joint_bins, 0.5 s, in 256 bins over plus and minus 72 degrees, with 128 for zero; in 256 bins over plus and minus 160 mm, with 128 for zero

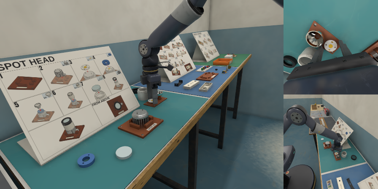R joints -3 64 59 0 56 -56, 639 32 24, 0 -1 -100, -86 51 -1, 55. Torso joints 502. Base. Camera 188 565 308, 65 -67 -35, -74 -67 -8

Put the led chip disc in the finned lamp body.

128 128 127 128 129 128 31 128 128 128 128
